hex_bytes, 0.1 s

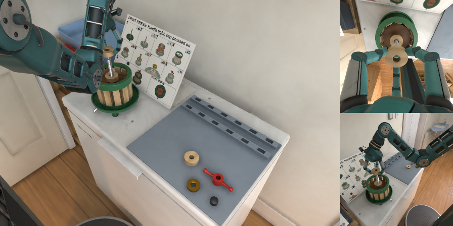R -238 517 859, 0 100 0, 41 0 -91, 46, tips 0 -31 152, 27 16 152, -27 16 152. Base. Camera 789, 1 71 71, 100 -1 0

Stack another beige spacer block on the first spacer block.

802806828800800800C93800800800800800800800800800800800800
